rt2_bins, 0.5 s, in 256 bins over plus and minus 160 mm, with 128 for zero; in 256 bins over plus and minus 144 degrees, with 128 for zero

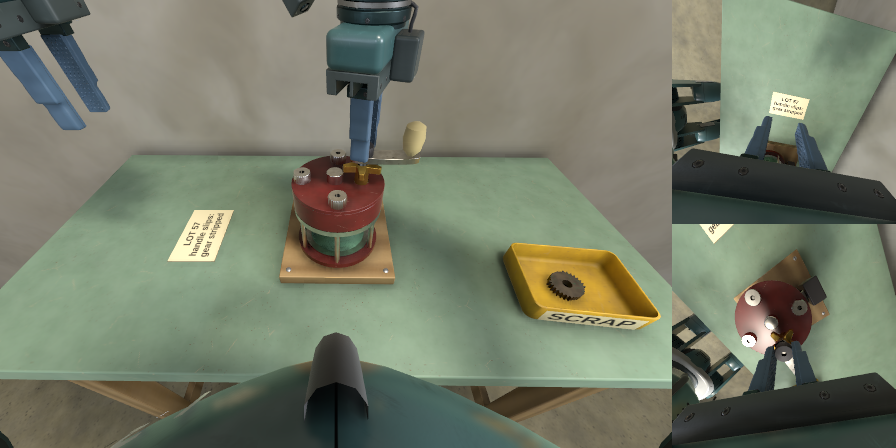R 406 -33 190, 0 -1 -100, 93 -36 0, 22. L 406 276 232, 0 0 -100, 100 -1 0, 34. Base. Head 0 46. Camera 110 0 357, 70 0 -72, 0 -100 0

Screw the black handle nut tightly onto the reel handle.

0 128 128 129 128 128 128 180 128 128 128 128 128 128 177 128 128 128 128 128
